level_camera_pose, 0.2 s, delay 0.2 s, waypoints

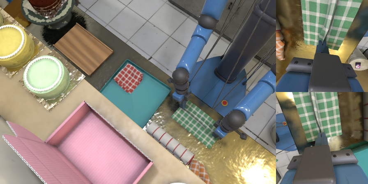R 175 1227 343, 14 91 -39, -68 -20 -70, 2. L 334 1230 188, -15 98 -14, 69 21 70, 2. Base. Camera 2078, -5 94 33, 100 5 0
R544807336514591461432480430002 L584808297485598486569521570002 B500500500

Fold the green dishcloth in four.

R540800332514591460432480430002 L581801294486598485569520570002
